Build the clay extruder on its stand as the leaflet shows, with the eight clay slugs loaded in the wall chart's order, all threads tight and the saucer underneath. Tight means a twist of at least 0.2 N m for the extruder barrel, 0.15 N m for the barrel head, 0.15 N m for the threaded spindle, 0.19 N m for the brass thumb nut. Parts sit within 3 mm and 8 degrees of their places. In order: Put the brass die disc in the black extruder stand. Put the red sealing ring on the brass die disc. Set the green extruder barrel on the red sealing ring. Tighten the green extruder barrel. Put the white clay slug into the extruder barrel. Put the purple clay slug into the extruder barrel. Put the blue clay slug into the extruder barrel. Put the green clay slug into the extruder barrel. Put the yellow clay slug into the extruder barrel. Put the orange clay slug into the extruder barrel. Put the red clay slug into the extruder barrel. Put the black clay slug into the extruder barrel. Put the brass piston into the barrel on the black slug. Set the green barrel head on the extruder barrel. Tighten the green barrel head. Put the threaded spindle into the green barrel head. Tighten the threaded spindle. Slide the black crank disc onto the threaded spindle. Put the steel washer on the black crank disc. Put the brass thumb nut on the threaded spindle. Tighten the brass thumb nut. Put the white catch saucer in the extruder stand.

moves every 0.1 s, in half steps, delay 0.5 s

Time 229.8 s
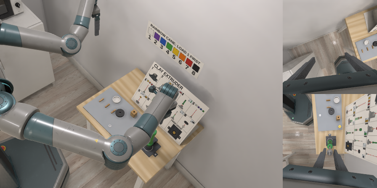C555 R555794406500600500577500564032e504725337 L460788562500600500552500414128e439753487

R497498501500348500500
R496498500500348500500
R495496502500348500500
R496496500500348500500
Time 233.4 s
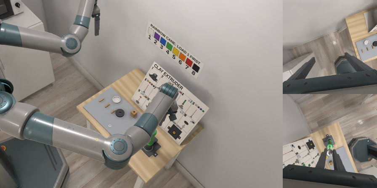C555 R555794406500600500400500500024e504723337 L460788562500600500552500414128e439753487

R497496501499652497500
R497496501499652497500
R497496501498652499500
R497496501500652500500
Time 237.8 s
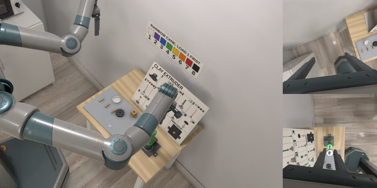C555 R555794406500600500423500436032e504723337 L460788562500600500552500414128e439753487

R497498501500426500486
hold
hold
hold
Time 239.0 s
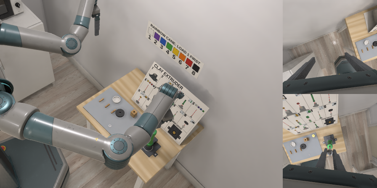C555 R555794406500600500530500405024e504723337 L460788562500600500552500414128e439753487

R497496501500646500500
R497496501500648500500
R497496501500648500500
R497496501498648499500
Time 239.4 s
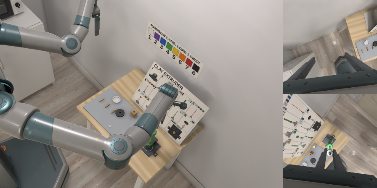C555 R555794406500600500459500409024e504723337 L460788562500600500552500414128e439753487

R497496501498648499500
R497496501498648499500e501498507
R497496501501648498500
R497496501501646498500
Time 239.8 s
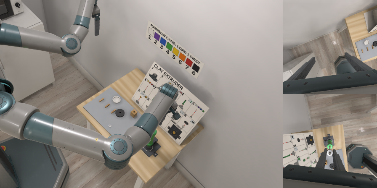C555 R555794406500600500403500476024e504723337 L460788562500600500552500414128e439753487

R497496501501646498500
R497496501498646499500
R497496501498648499500
R497496501498648499500
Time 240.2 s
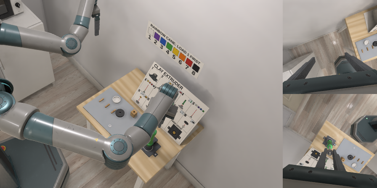C555 R555794406499600500415500553024e504724337 L460788562500600500552500414128e439753487

R497496501499648497500
R497496501499648497500e503500508
R498496499500648500500
R498496499500646500500
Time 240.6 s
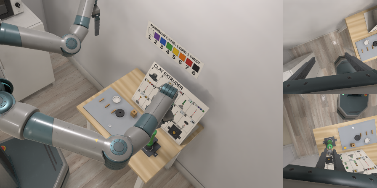C555 R555794406500600500470500595024e504724337 L460788562500600500552500414128e439753487

R498496499500646500500
R497496501498646499500
R497496501498646499500
R497496501498616499500
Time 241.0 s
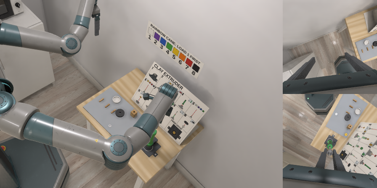C555 R555794406500600500548500588024e504725337 L460788562500600500552500414128e439753487

R498496499500572500500
hold
hold
hold
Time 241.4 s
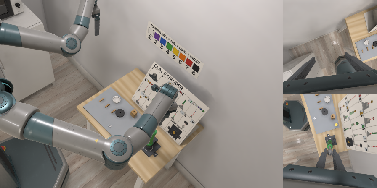C555 R555794406500600500599500517024e504725337 L460788562500600500552500414128e439753487

hold
R497496501500500500510
R497496501500500500508
hold
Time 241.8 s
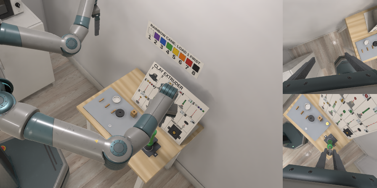C555 R555794406500600500599500486024e504726337 L460788562500600500552500414128e439753487

hold
R496498500501486498500
R496496500501444498500
R496498500500400500500e502492505
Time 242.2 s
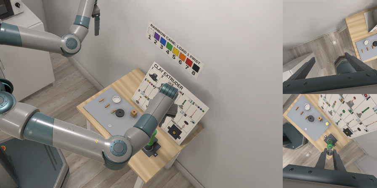C555 R555794406500600500599500485032e504726337 L460788562500600500552500414128e439753487

R496496500500368500500
R497498501498356499500
R497496501500350500500
R497498501500350500500
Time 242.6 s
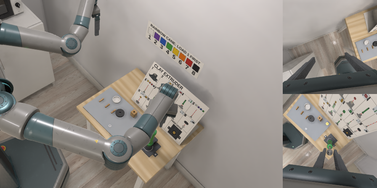C555 R555794406500600500600500493032e504726337 L460788562500600500552500414128e439753487

R497496501500348500500
R496498500500348500500
R496496500500348500500
R496498500500348500500
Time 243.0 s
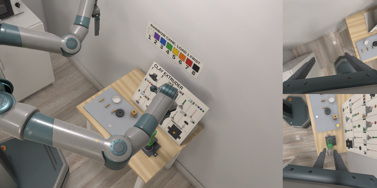C555 R555794406500600500584500554032e504725337 L460788562500600500552500414128e439753487

R497496501500348500500e503494508
R497498501500348500500
R497496501500348500500
R497498501502348501500
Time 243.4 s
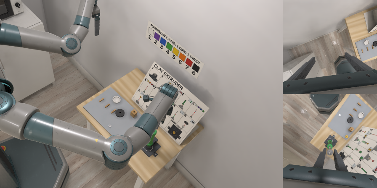C555 R555794406500600500507500600032e504725337 L460788562500600500552500414128e439753487

R497496501502348501500
R497498501500350500500
R497496501500348500500
R496498500500348500500
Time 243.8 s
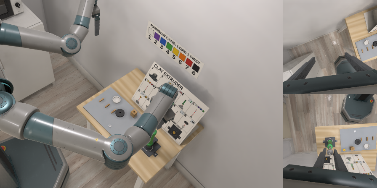C555 R555794406500600499431500572032e504724337 L460788562500600500552500414128e439753487

R496496500500348500500e502494505
R496498500500348500500
R497496501500348500500
R497498501500348500500
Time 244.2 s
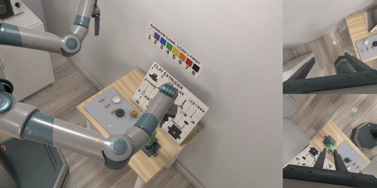C555 R555794406500600500400500498032e504724337 L460788562500600500552500414128e439753487

R497496501500348500500
R497496501500348500500
R497496501500356500500
R497498501500396500500
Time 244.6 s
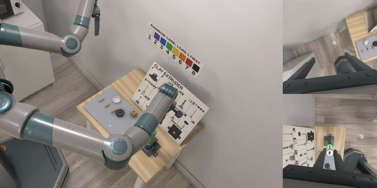C555 R555794406500600500435500424032e504723337 L460788562500600500552500414128e439753487

R497498501498440499483
hold
hold
R496498500500498500500
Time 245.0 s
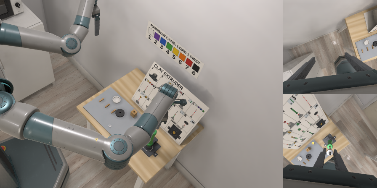C555 R555794406500600500511500401032e504723337 L460788562500600500552500414128e439753487

R496498500500508500500
R496498500500544500500
R496498500500588500500e503496508
R496498500500624500500
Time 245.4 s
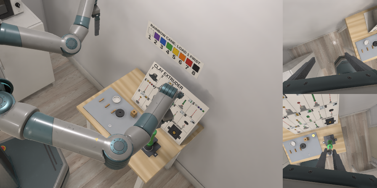C555 R555794406500600500537500407024e504723337 L460788562500600500552500414128e439753487

R496498500500640500500
R496498500500646500500
R497498501500646500500
R497498501500648500500
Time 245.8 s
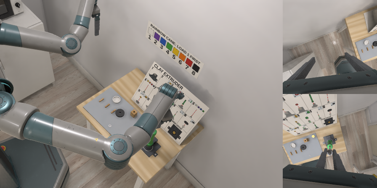C555 R555794406500600500526500403024e504723337 L460788562500600500552500414128e439753487

R497498501500648500500
R497498501500648500500
R497498501500648500500e503500511
R497498501500648500500
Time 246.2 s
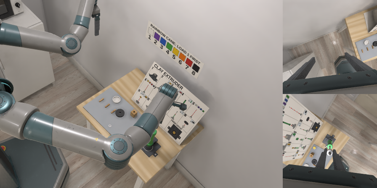C555 R555794406500600500453500412024e504723337 L460788562500600500552500414128e439753487

R497498501500648500500
R497498501501648498500
R497498501500648500500
R497498501500648500500
